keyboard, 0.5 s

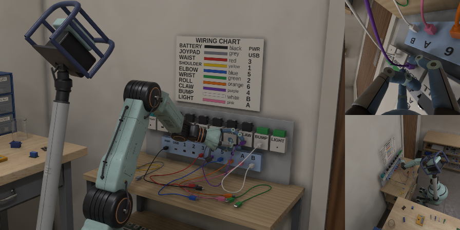R 284 488 1641, 97 23 2, 1 -14 99, 33, tips 0 28 102, 20 12 146, -20 11 147. Base. Camera 652, 0 22 98, 100 -1 0

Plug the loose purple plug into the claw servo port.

> f1 s1 i13 j21 x1
